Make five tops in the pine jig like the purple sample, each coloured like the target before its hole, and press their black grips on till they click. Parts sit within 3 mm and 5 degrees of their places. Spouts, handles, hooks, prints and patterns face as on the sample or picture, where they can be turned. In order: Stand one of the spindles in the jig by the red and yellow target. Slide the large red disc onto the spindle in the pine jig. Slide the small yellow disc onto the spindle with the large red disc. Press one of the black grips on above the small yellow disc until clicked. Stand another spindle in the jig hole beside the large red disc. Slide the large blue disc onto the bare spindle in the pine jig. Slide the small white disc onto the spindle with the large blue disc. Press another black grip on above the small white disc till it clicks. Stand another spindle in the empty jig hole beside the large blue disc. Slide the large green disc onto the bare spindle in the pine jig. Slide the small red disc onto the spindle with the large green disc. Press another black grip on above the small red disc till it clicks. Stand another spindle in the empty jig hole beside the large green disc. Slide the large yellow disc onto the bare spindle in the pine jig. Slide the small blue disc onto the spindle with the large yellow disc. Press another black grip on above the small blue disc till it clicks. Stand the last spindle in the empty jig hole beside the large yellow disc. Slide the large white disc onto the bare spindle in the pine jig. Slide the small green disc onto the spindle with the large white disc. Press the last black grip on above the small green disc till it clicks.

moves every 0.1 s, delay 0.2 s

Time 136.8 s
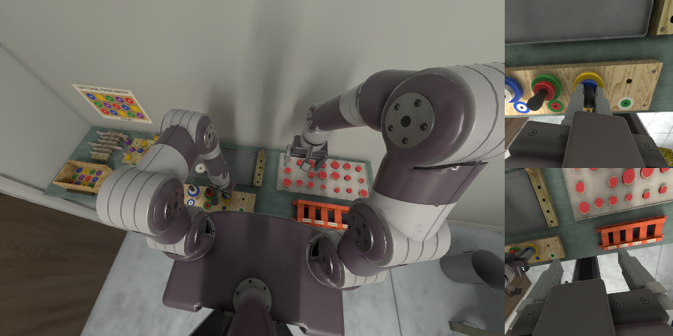C562 R543644329500600500599500484094e549536282 L470704327500600500593500462020e467579312

L499499499
L500496499
L500494499
hold
hold
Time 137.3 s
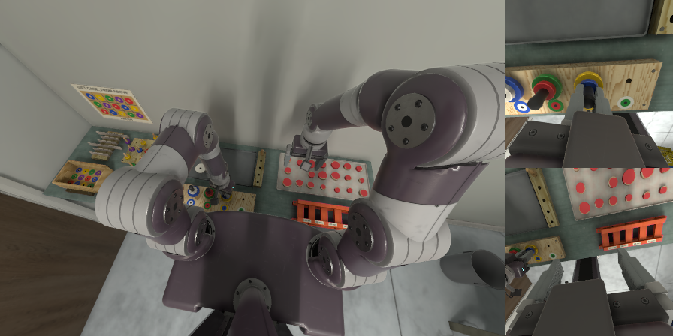C562 R543644329500600500599500484094e549536281 L470703326500600500593500462020e467578311

hold
L500499499
hold
L500501499
L500504499
L500504499
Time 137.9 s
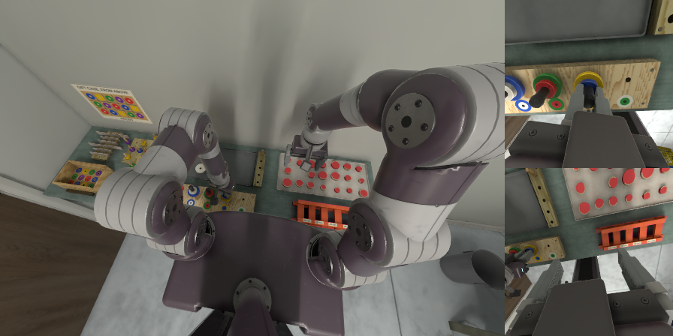C562 R543644329500600500599500484094e549536282 L470703326500600500593500462020e467577311

L500501499500500500516
hold
hold
hold
L500498500
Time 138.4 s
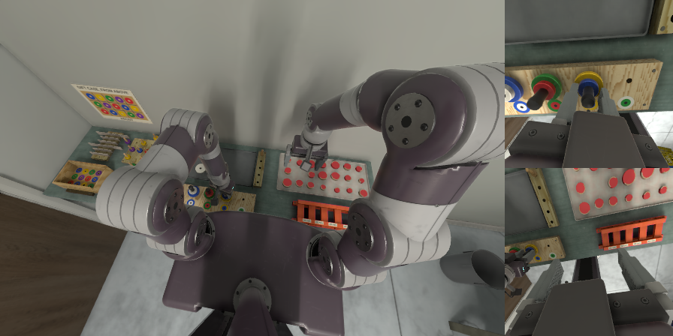C562 R543644329500600500599500484094e549536282 L470704326500600500593500462036e467578312

L500491500
L501481500
L505472506
L512468515
L520475527e508488496
L527486537500500500494
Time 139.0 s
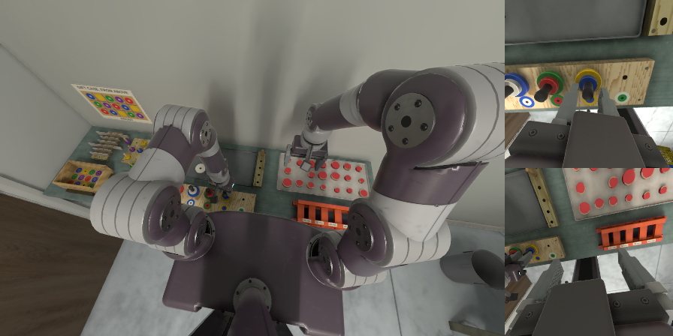C562 R543644329500600500599500484094e549536282 L472695328500600500593500462036e468570308

L531496542
L532501543
L532505542
L532507542
L531509541
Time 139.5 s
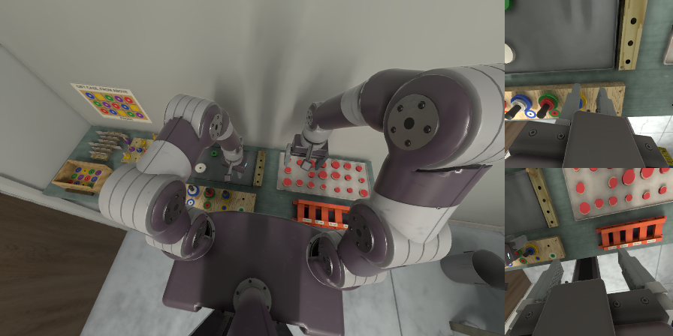C562 R543643329500600500599500484094e549535281 L485689346500600500593500462030e474571313

L531510541
L531511542
L531512542
L529512539
L526511535
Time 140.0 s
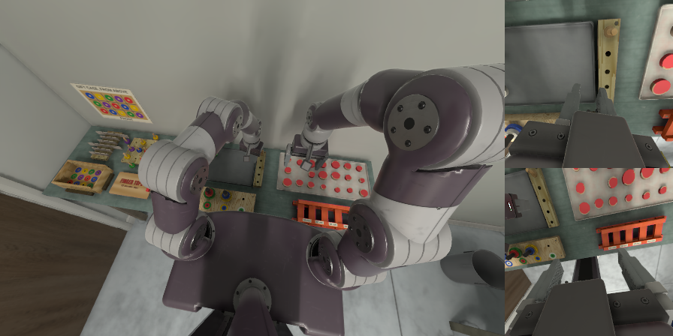C562 R543643329500600500599500484094e549535281 L501694368500600499593500462030e483585326

L521508527
L514505518
L507502510
hold
L500499500
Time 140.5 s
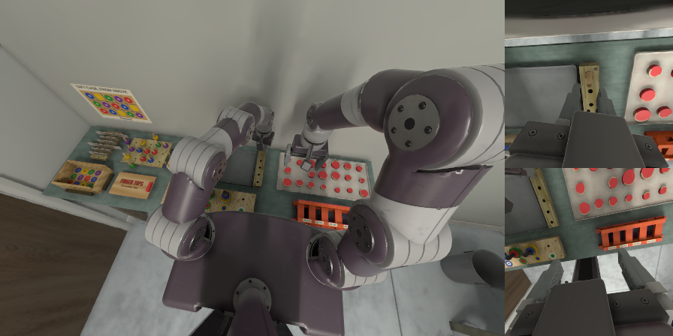C562 R542643329500600500599500484094e548535280 L513699384500600500593500462030e489600334

hold
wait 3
L499499499
hold
hold
hold
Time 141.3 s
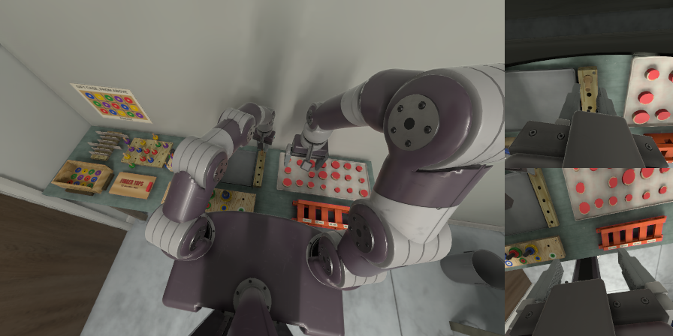C562 R542643329500600500599500484094e549535281 L513699386500600500593500462030e489601334

L499506500
L498514501
L498518500
L499516499
L500511499500500500500
L500507499
